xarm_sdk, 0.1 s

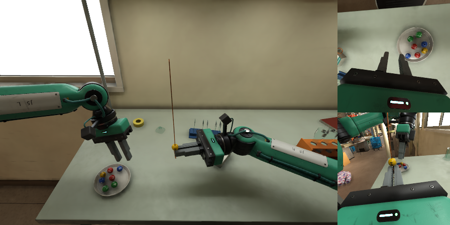R 472 -25 129, -18 98 -4, 98 18 4, 4. L 477 148 98, -20 -28 -94, 14 94 -31, 27. Base. Head 1 35. Camera 143 1 500, 82 1 -57, 1 -100 0
right.set_servo_cartesian([472.2, -24.6, 128.9, 138.2, -86.9, 142.0])
right.set_gripper_position(34)
left.set_servo_cartesian([476.7, 148.4, 97.6, -161.6, -8.7, 168.7])
left.set_gripper_position(209)
base.move(0.0, 0.0, 0.0)
head.move(0.5, 34.6)

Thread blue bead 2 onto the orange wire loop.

right.set_servo_cartesian([472.3, -24.8, 128.9, 138.5, -86.9, 141.8])
right.set_gripper_position(0)
left.set_servo_cartesian([474.9, 160.0, 91.9, -164.9, -1.3, 165.5])
base.move(0.0, 0.2, 0.0)
head.move(0.7, 34.7)
